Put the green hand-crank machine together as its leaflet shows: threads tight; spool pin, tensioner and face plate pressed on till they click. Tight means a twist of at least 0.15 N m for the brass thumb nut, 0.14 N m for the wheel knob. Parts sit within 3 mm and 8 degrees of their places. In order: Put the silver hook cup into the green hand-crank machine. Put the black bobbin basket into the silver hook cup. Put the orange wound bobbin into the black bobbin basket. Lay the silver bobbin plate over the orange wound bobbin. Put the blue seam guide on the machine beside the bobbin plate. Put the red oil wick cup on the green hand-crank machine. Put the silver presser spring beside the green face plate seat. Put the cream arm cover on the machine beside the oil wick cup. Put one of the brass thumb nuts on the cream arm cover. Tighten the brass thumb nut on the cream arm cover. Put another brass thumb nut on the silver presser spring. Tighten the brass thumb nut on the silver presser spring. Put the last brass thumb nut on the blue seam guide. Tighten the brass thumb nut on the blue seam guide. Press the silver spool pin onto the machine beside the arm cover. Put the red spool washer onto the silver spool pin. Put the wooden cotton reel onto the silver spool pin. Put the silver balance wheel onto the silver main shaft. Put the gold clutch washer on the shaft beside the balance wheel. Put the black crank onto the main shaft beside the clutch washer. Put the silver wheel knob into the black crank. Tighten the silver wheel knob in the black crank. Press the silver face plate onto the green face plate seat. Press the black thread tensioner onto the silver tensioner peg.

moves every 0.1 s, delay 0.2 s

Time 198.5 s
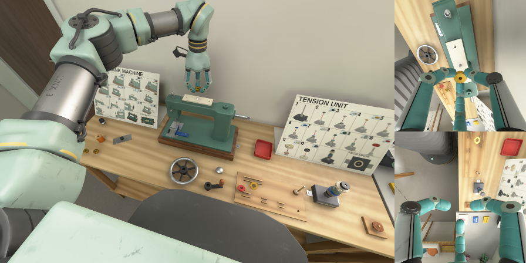C551 R602575272500600500574500568040t500472633i524514633m476514633e639528213 L501595382500600500504500600019t500517646i515491646m484490646e444536340 E516551

hold
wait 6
L498501499
L498503499t499491495i490505495
L498505499
L498506499
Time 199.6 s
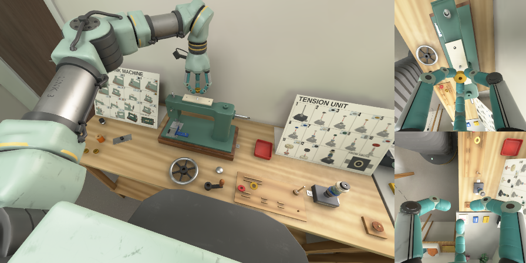C551 R602575272500600500574500568040t500472633i524514633m476514633e639528213 L501596382500600500504500600019t500517646i515491646m484490646e444537340 E516551

L498506499
L498506499
L498507499
L498507498
L499507498
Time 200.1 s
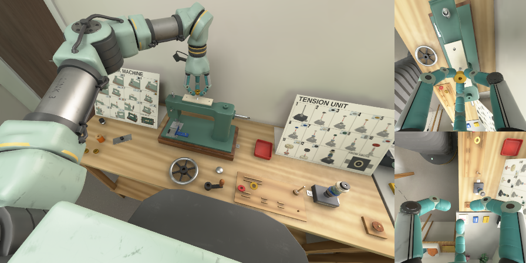C551 R602575272500600500574500568040t500472633i524514633m476514633e639528213 L501598382500600500504500600019t500517646i515491646m484490646e444539340 E516551

L499507499
L499506499
L499506499
L498506499
L498507499
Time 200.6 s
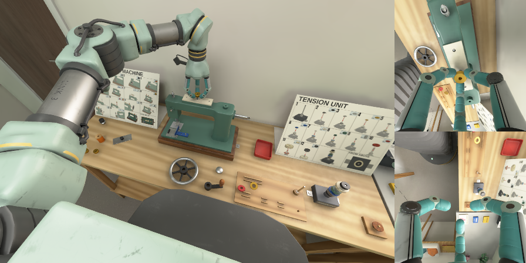C551 R602575272500600500574500568040t500472633i524514633m476514633e639528213 L501602382500600500504500600019t500517646i515491646m484490646e444541340 E516551

L498507499
L498506499
hold
L499499499
hold
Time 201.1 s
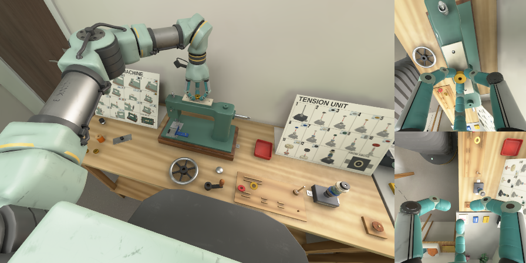C551 R602575272500600500574500568040t500472633i524514633m476514633e639528214 L501604382500600500504500600019t500517646i515491646m484490646e443542341 E516551

hold
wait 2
Lt499492497i490506495m510507495
L498499499500502500500t499491496i489507494m512508494
L498499499500512500500t499488495i485509492m515509492
L498499499500526500500t499487494
